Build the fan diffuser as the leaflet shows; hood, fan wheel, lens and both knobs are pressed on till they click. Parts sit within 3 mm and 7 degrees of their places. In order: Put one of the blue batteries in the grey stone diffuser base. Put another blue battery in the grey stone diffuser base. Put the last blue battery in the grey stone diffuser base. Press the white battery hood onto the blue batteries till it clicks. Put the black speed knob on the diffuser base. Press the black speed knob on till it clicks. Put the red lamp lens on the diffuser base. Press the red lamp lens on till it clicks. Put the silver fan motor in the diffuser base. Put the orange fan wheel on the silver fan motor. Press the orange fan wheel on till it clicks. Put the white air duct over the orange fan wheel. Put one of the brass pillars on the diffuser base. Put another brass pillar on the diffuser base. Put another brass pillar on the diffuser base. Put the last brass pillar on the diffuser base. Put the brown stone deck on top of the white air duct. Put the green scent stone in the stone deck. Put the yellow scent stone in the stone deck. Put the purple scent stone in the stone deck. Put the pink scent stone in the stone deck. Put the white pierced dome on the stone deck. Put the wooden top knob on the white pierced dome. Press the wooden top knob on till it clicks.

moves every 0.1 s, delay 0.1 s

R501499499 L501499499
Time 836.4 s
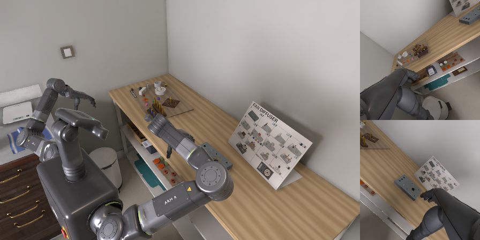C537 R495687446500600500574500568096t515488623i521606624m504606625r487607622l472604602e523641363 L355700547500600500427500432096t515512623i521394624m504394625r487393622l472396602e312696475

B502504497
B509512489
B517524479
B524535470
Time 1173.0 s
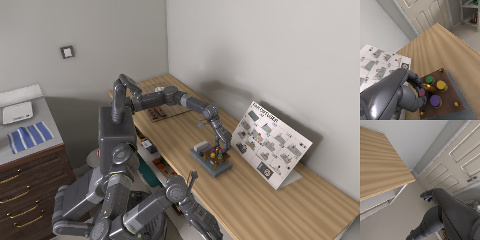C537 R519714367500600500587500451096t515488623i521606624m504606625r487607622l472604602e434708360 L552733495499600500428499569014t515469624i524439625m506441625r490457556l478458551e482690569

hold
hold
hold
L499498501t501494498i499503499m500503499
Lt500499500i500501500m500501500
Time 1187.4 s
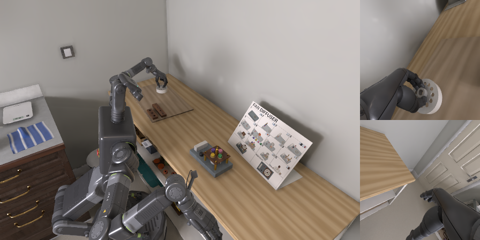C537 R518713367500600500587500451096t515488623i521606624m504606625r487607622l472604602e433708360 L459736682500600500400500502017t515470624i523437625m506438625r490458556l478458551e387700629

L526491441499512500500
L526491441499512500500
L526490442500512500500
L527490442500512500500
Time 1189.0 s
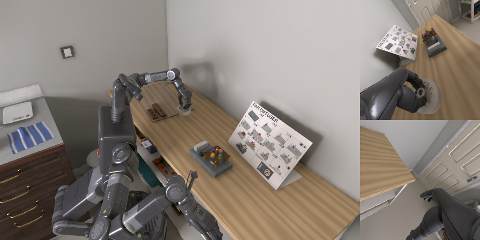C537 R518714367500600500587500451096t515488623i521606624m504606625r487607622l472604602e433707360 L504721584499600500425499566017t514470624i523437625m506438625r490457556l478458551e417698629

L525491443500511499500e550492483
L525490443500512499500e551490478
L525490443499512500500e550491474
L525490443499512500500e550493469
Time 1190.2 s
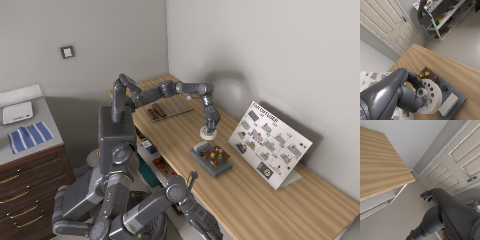C537 R519714367500600500587500451096t515488623i521606624m504606625r487607622l472604602e433707360 L537710510499600500469500595017t514470624i523437625m506438625r490457556l478458551e475687585

L521492448500511500500e515485429
L515499463500508499500e508486446
L509506478499504499500e503493468
L504507493499501499500e502499487
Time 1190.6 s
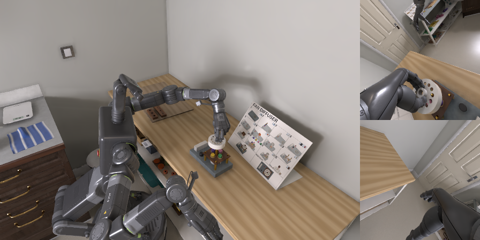C537 R519714367500600500587500451096t515488623i521606624m504606625r487607622l472604602e433708360 L545709491499600501482499598017t514470624i523437625m506438625r490457556l478458551e483682558

hold
hold
hold
hold
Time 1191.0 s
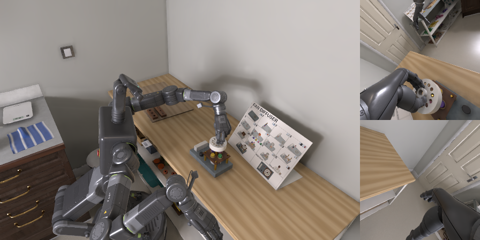C537 R519714367500600500587500451096t515488623i521606624m504606625r487607622l472604602e434708360 L546711490500600500483500598017t514470624i523437625m506438625r490457556l478458551e483682556

hold
hold
L497498502
hold
hold
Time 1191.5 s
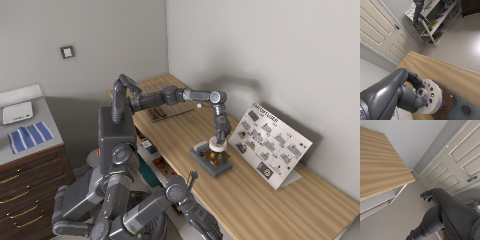C537 R519714367500600500587500451096t515488623i521606624m504606625r487607622l472604602e434708360 L546711490500600500482500598017t514470624i523437625m506438625r490457556l478458551e483682556

hold
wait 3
L498501501
L498505502499500499500e499501506
L498513502e499501508
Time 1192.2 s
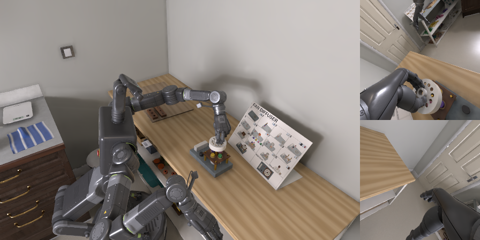C537 R519714367500600500587500451096t515488623i521606624m504606625r487607622l472604602e434708360 L546711490500600500483500598017t514470624i523437625m506438625r490457556l478458551e483682557

L498520502e500507508
L498520501e501509505
L499518501e502509502
L499513500
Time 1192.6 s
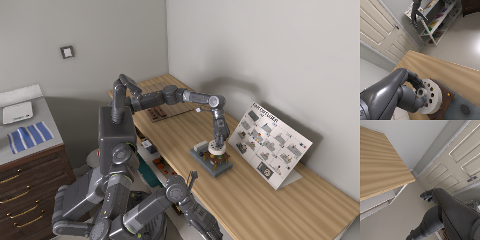C537 R519714367500600500587500451096t515488623i521606624m504606625r487607622l472604602e434708360 L546719491500600499483501598017t514470624i523437625m506438625r490457556l478458551e483684561

L498511500
L498509501
L499506501
L499506501
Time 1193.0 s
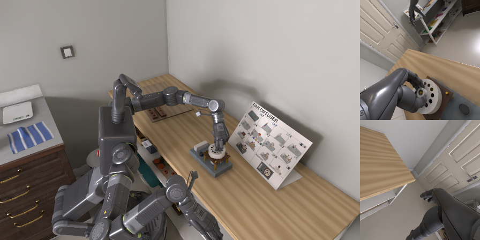C537 R519714367500600500587500451096t515488623i521606624m504606625r487607622l472604602e433708360 L546724491501600499482501598017t514470624i523438625m506438625r490457556l478458551e483687562

L499505501
hold
hold
hold
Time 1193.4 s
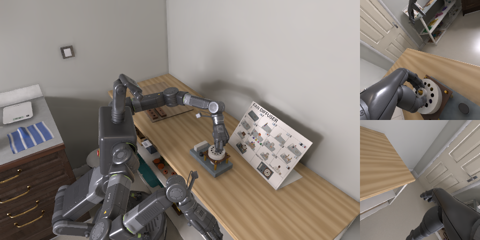C537 R519714367500600500587500451096t515488623i521606624m504606625r487607622l472604602e433708360 L546726491501600499482501598018t514471624i524437625m506438626r490457556l478458551e483688562

Lt501491498i500505499m500504499
Lt500499500i500501500m500501500
Lt500501500i500499500m500499500
Lt500501500i499498500m500498500
Lt500502500i500498500m500498500
L498498501t500502500i500497500m500497500
L498497500t500509500i500492500m500491500r500502504l500501503
L499494500t501512500i500488500m500488500r500501503
L499489500t501509500r500502507l501502506
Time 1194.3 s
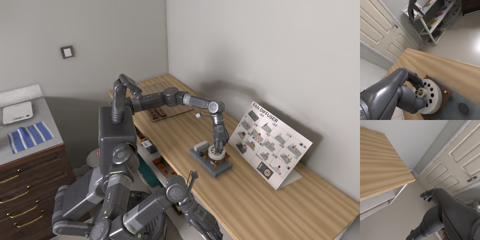C537 R519714367500600500587500451096t515488623i521606624m504606625r487607622l472604602e434708360 L546726491501600499482501598027t514475625i523432625m506433626r490457556l478459551e483688562

L498484502501500501500r500500504l501501503
L493477508501498501500r500500504
L487473517500496500500m500499499r500500502l500500502e493482520
L478482532500492500500r500500502e485484545
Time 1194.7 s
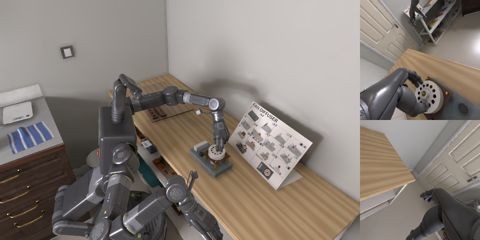C537 R519714367500600500587500451096t515488623i521606624m504606625r487607622l472604602e434708360 L545720491500600500482500598046t515484625i523423625m506423626r490459562l479460556e483685562

L469497544500489500500r500500502e478492562
L464505551500488500500l500500502e471497567
L462505553500487500500r500501501e465496563
L461505552500487501500r500501501l501500501e460495557
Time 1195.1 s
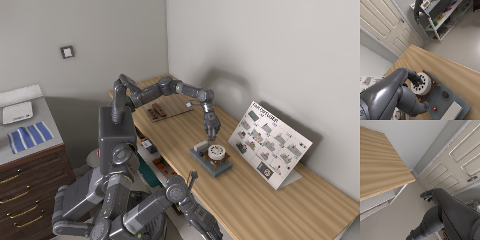C537 R519714367500600500587500451096t515488623i521606624m504606625r487607622l472604602e434708360 L534717508500600500468500595046t515484625i523423625m506422625r490459565l478460558e474681586

L461506551500487501500e457499552
L462505551500487500500e454499546
L462505552500487500500e450503543
L462505553500487501500e447506539
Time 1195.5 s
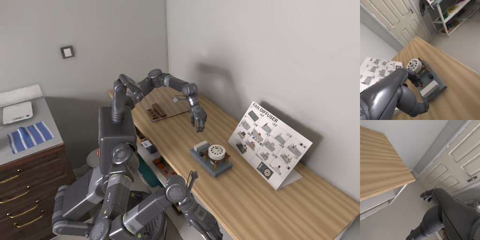C537 R519714367500600500587500451096t515488623i521606624m504606625r487607622l472604602e434708360 L518720530501600500450500586046t515484625i523423625m506422625r490459566l479460559e455680609

L462506553500488501500e444507534
L463506552500488501500
L463506551500487501500
L463505552501487500500
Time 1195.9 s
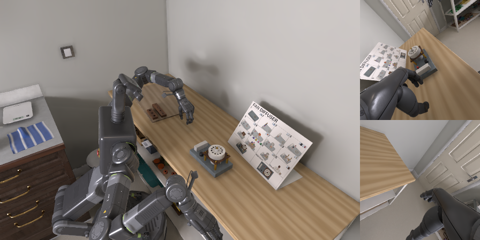C537 R519714367500600500587500451096t515488623i521606624m504606625r487607622l472604602e433707360 L502722552500600499434501575046t515484625i523423625m506422625r490459566l479460559e430683624

L463505553501487500500
L463506553500487501500
L463506553500487501500
L463506553501487501500
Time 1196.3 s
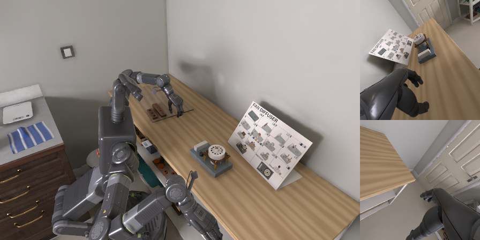C537 R518714367500600500587500451096t515488623i521606624m504606625r487607622l472604602e433707360 L486725574501600499421501561046t515484625i523423625m506422625r490459566l479460559e403692630

L463506553501487501500
L464506552500487501500
L464505553500487500500e451525484
Re502500500 L465506552500487500500e458524481
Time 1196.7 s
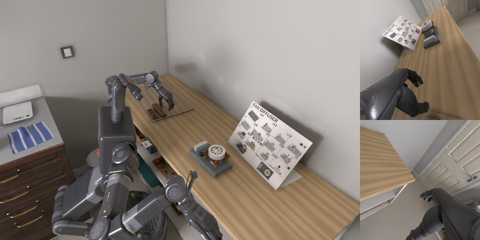C537 R518714367500600500587500451096t515488623i521606624m504606625r487607622l472604602e433707360 L470728596500600500410500544046t515484625i523423625m506422625r490459566l479460559e378702626

L465506552500487501500e464521481
L465505551501487501500e469516481
L464507553501487501500e474515482
L464506553500487500500e478512483
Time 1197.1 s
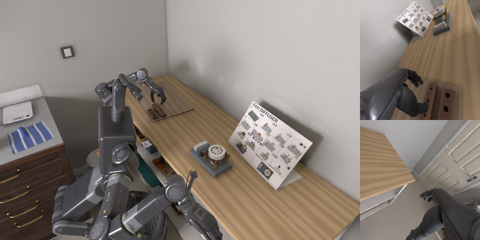C537 R518714367500600500587500451096t515488623i521606624m504606625r487607622l472604602e433707360 L454730617500600500404500527046t515484625i523423625m506422625r490459566l479460559e361711618

L465506552500487500500e482510485
L464506553501487501500e484506487
L465506552501487501500e489506490
L464506552500487501500
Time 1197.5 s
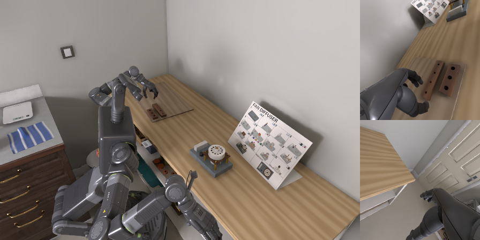C537 R518714367500600500587500451096t515488623i521606624m504606625r487607622l472604602e433708360 L438733639501600500400501508046t515484625i523423625m506422625r490459566l479460559e353716611

L465505552500487500500
L465506552501487500500
L465506553501486501500e502498502
L465506552501486501500e505497505
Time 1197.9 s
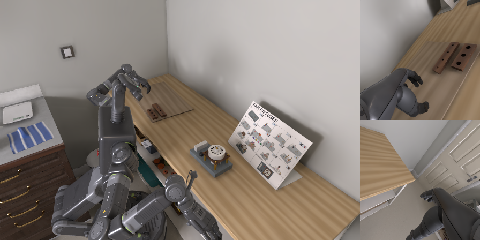C537 R518713367500600500587500451096t515488623i521606624m504606625r487607622l472604602e433708360 L422736661501600499401501488046t515484625i523423625m506422625r490459566l479460559e350716609

L466506552501487500500e508495508
L465505553501487500500e512493511
L466505552501487501500e516491514
L467505551501487501500e521488517
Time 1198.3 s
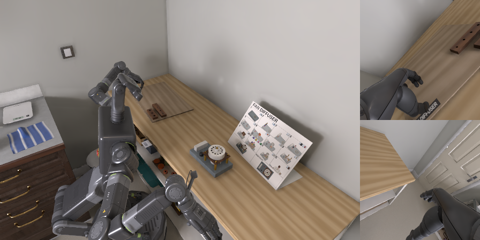C537 R518714367500600500587500451096t515488623i521606624m504606625r487607622l472604602e433707360 L406739683501600499405500469046t515484625i523423625m506422625r490459566l479460559e354714613

L469506548501488501500
L479510534501491500500
L489516518
L497511507501498501500
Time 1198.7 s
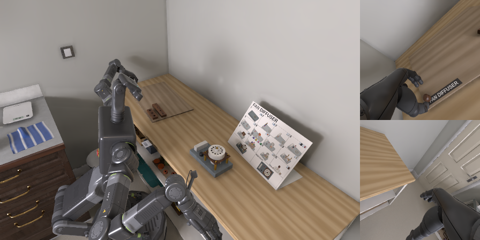C537 R518713367500600500587500451096t515488623i521606624m504606625r487607622l472604602e433707360 L393742702501600499411500454046t515484625i523423625m506422625r490459566l479460559e363709619

L501504502
hold
L502499500
hold
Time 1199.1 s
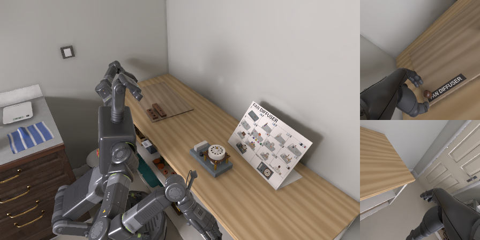C537 R518713367500600500587500451096t515488623i521606624m504606625r487607622l472604602e433708360 L392746703500600500412500452046t515484625i523423625m506422625r490459566l479460559e364709620

hold
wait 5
L503499499
hold
L503499499
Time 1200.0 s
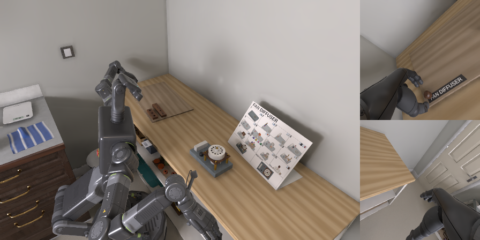C537 R518713367500600500587500451096t515488623i521606624m504606625r487607622l472604602e433708360 L393746704500600500412500452046t515484625i523423625m506422625r490459566l479460559e364709620

hold
hold
hold
L500507499t500495500i500505500m500504500
L500514498
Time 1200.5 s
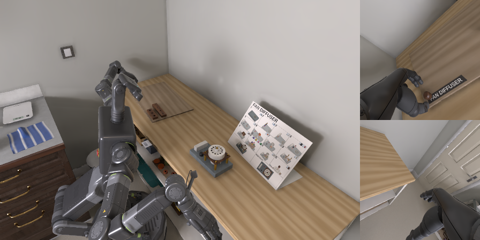C537 R518713367500600500587500451096t515488623i521606624m504606625r487607622l472604602e433708360 L393746703500600500412500452046t515484625i523423625m506422625r490459566l479460559e364709620

L500514498t500495500i500505500m500504500
L501510499t500495500i500505500m500504500
L501505500t500496500i500505500m500504500
Lt500496500i500505500m500504500
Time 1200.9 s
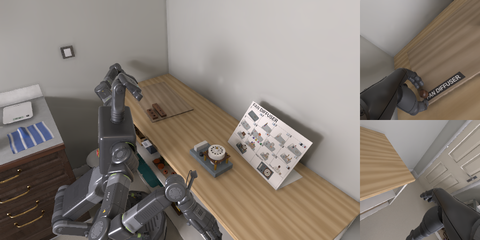C537 R518713367500600500587500451096t515488623i521606624m504606625r487607622l472604602e433708360 L393751703500600500412500452036t515478625i523428626m506427625r490459566l479460559e362711619

L501499500t500495500i500505500m500504501
Lt500495500i500505500m500504501
Lt500495500i500506500m500505500
Lt500495500i500506500m501506500
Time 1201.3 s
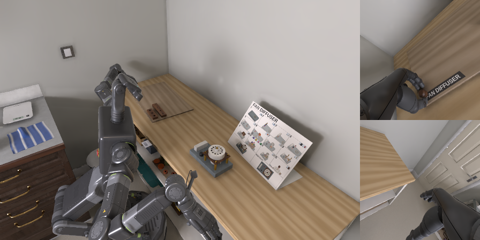C537 R518713367500600500587500451096t515488623i521606624m504606625r487607622l472604602e433708360 L393752703500600500412500452024t515473625i523435626m506432626r490459566l479460559e362711619

Lt500495500i500506500m501506500
Lt500499500i500501500m500505500
Lt500496499i500503499m500502499
Lt501489497i499505498m499504498r500500499l500500499
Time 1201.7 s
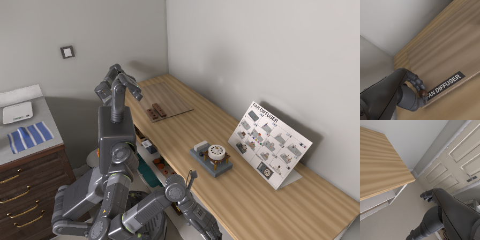C537 R518713367500600500587500451096t515488623i521606624m504606625r487607622l472604602e433708360 L393752703500600500412500452017t515470625i524440626m507438626r490459566l479460559e362711619

Lt501485496i499507498m500505497r500500497l500500497
L501498500
L501494499i499507498m500506497r500500497
L502489498500501500500r500500497l501499498
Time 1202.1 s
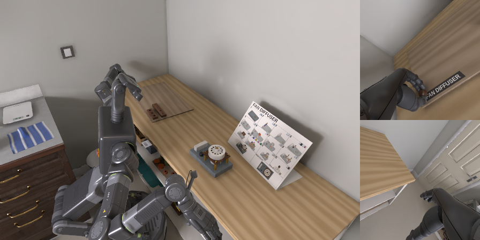C537 R518713367500600500587500451096t515488623i521606624m504606625r487607622l472604602e433708360 L392752703500600500412500452014t515468625i524440626m506438625r490460563l478460557e362711619

L506479493500502500500l501499498
L512471485500504500500r500500497l501499498
L522476469500507500500r500499497l500500498
L532486455500510500500t502486496l500500498
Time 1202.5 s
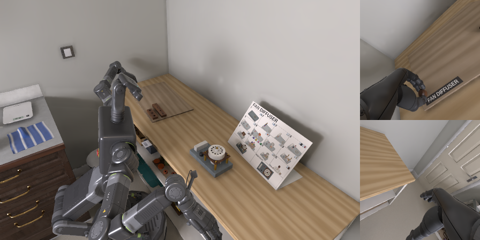C537 R518713367500600500587500451096t515488623i521606624m504606625r487607622l472604602e433708360 L395744700500600500411500455014t515469625i524441626m506438625r490460560l479459554e361710618

L537492448500511500500t502484495i498508497m499507497r500499497l500500498e479515482
L539493447500512500500t502483494i498509497m499508497l500499498
L538493448499512500500t502482494r500499498
L539493447499512500500
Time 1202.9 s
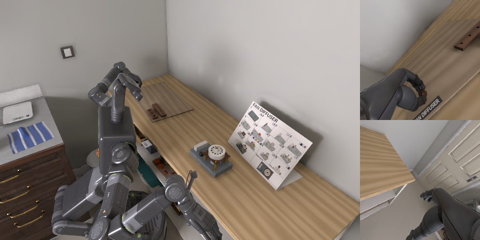C537 R518714367500600500587500451096t515488623i521606624m504606625r487607622l472604602e434708360 L409739680500600501405500469014t515468624i524441626m506438625r490459557l478459552e352715611

L539492447499512500500m500509497r500499499e496505495
L538493448499512500500e499505498
L538493448499512499500e502502501
L538493448499512499500e503499503
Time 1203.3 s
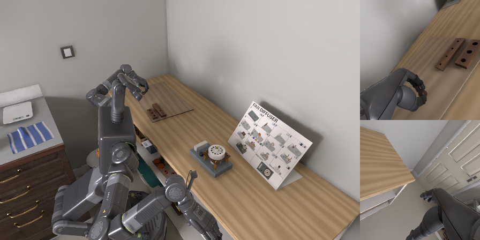C537 R518713367500600500587500451096t515488623i521606624m504606625r487607622l472604602e433707360 L425736658499600501401499486013t515468624i524441626m506438625r490458556l478458551e350717608

L539492448499512499500e507496507
L538493449499511500500e512494511
L538493448499512500500e515495513
L538493448499512500500e519491516
